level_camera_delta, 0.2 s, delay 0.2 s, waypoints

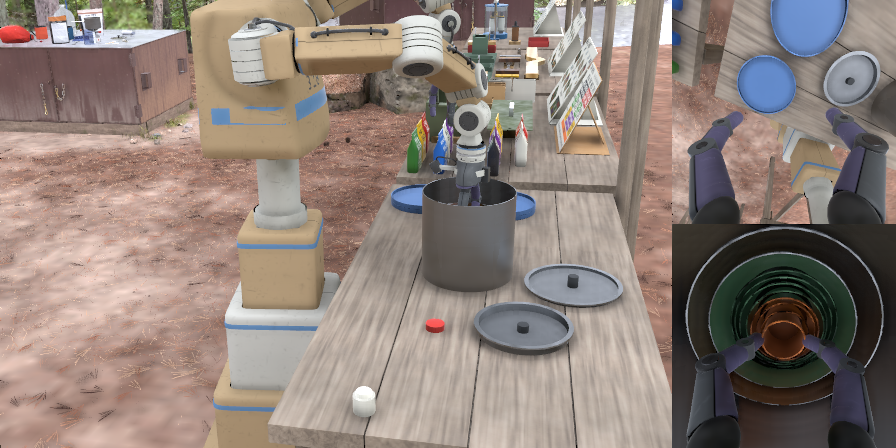R 264 610 1546, 0 100 0, 45 0 89, 45, tips 0 -32 146, 0 30 146. L 257 469 1963, 0 100 0, 26 0 -96, 99, tips 0 58 146, 0 -57 147. Base. Camera 722, -1 36 93, 100 3 0

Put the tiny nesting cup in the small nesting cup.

R500508499500500499485t500519495i500473491 L500500500500500500499t500500500i500500500 B500500500
